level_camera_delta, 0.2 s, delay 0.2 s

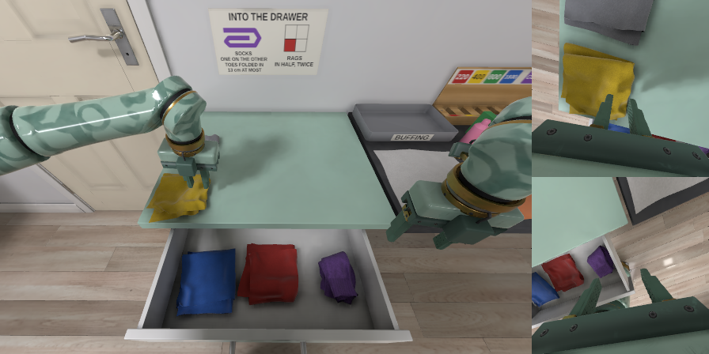R 264 335 153, 0 100 0, 98 0 -17, 69. L -166 382 317, -9 100 3, 100 9 0, 27. Base. Head 0 49. Camera 1193, 0 75 66, 100 0 0

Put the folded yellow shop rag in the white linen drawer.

R500500500500500500500 L501506501500500500500 B500500500
